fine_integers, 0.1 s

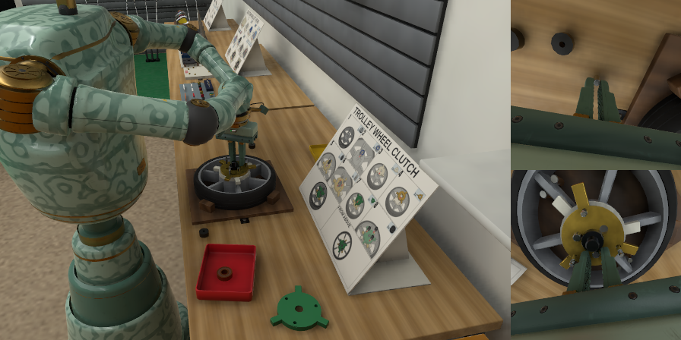R 383 144 80, -1 -1 -100, -96 26 0, 16. L 377 338 12, 0 -1 -100, 26 -97 1, 8. Base. Camera 504 -908 679, -6 86 -51, 100 6 -1
38267,14446,8002,19031,-24895,10,1610,37667,33766,1232,31079,4071,46,799,0,0,0

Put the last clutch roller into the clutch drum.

38307,14468,9255,19060,-24890,10,1606,37615,33745,1681,31077,4069,49,7,1,-1,3
